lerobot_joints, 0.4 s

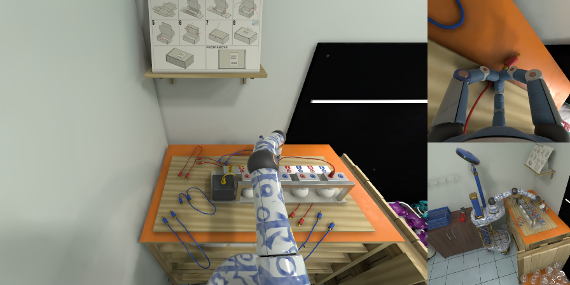R joints -4 73 -43 55 54 39 43, 770 -196 877, 44 -18 -88, 8 -97 24, 0, tips 0 -7 134, 6 3 135, -6 5 134. Torso joints 570. Base. Head 0 40. Camera 25 151 1604, 76 0 -64, 0 -100 0
{"j1.pos": -3.9, "j2.pos": 73.0, "j3.pos": -43.4, "j4.pos": 54.8, "j5.pos": 54.4, "j6.pos": 39.1, "j7.pos": 42.8, "grip.pos": 0, "thumb_x.pos": 0.0, "thumb_y.pos": -6.9, "thumb_z.pos": 134.0, "index_x.pos": 5.6, "index_y.pos": 3.3, "index_z.pos": 134.7, "middle_x.pos": -6.0, "middle_y.pos": 4.6, "middle_z.pos": 134.4, "t1.pos": 570.2, "forward.pos": 0.0, "left.pos": 0.0, "turn_left.pos": 0.0, "pan.pos": 0.1, "tilt.pos": 40.1}

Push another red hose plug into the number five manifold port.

{"j1.pos": -5.6, "j2.pos": 68.5, "j3.pos": -42.9, "j4.pos": 60.9, "j5.pos": 54.2, "j6.pos": 38.1, "j7.pos": 40.3, "grip.pos": 0, "thumb_x.pos": 0.0, "thumb_y.pos": 0.1, "thumb_z.pos": 129.6, "index_x.pos": -2.9, "index_y.pos": -1.7, "index_z.pos": 127.7, "middle_x.pos": 2.5, "middle_y.pos": -1.4, "middle_z.pos": 127.9, "t1.pos": 570.2, "forward.pos": 0.0, "left.pos": 0.0, "turn_left.pos": 0.0, "pan.pos": 0.1, "tilt.pos": 40.2}
